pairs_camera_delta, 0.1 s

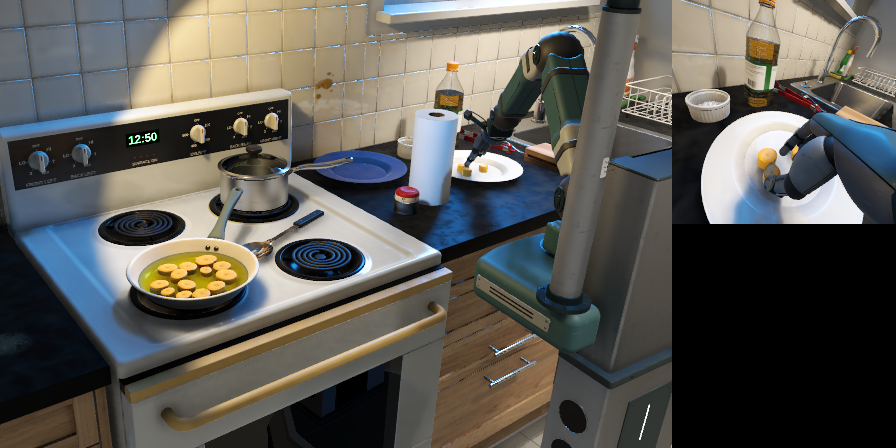R 388 -185 2042, -44 70 57, 47 -36 81, 21, tips 15 22 124, 15 72 125, 6 43 74. Base. Camera 725, 4 -91 -42

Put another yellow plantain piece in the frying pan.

position x=-2 y=+18 z=+9 rotation rx=+0.1 ry=+0.0 rz=+0.1 grip=+1 thumb thumb_x=+0 thumb_y=+0 thumb_z=+0 index index_x=+0 index_y=+0 index_z=+0 middle middle_x=+0 middle_y=+0 middle_z=+0 | base forward=+0 left=+0 turn_left=+0.0
